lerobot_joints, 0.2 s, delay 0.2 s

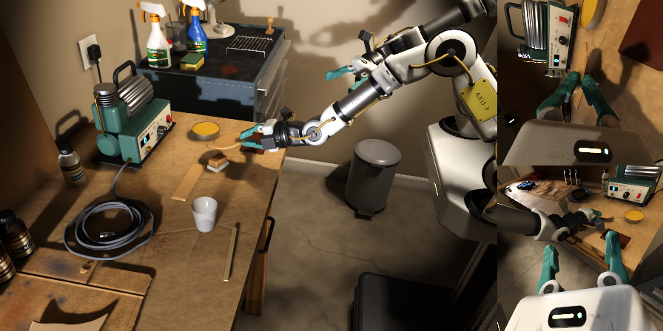R joints 2 -14 3 143 -72 -44 -134, 427 -45 1105, 68 67 -29, 72 -69 10, 72. L joints -30 38 -23 105 1 -30 103, 646 78 973, 94 -10 -34, -33 4 -94, 2. Torso joints 610. Camera 449 905 1500, 18 -79 -59, -97 -24 2
{"right_j1.pos": 2.4, "right_j2.pos": -14.2, "right_j3.pos": 3.4, "right_j4.pos": 142.8, "right_j5.pos": -72.1, "right_j6.pos": -44.0, "right_j7.pos": -134.5, "right_grip.pos": 100, "left_j1.pos": -30.4, "left_j2.pos": 38.3, "left_j3.pos": -22.8, "left_j4.pos": 104.6, "left_j5.pos": 1.4, "left_j6.pos": -30.2, "left_j7.pos": 103.4, "left_grip.pos": 3, "t1.pos": 610.4}

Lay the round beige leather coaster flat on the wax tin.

{"right_j1.pos": 2.4, "right_j2.pos": -14.2, "right_j3.pos": 3.4, "right_j4.pos": 142.7, "right_j5.pos": -72.2, "right_j6.pos": -44.0, "right_j7.pos": -134.5, "right_grip.pos": 100, "left_j1.pos": -22.2, "left_j2.pos": 49.7, "left_j3.pos": -11.0, "left_j4.pos": 76.0, "left_j5.pos": -9.1, "left_j6.pos": -11.6, "left_j7.pos": 107.1, "left_grip.pos": 0, "t1.pos": 610.4}
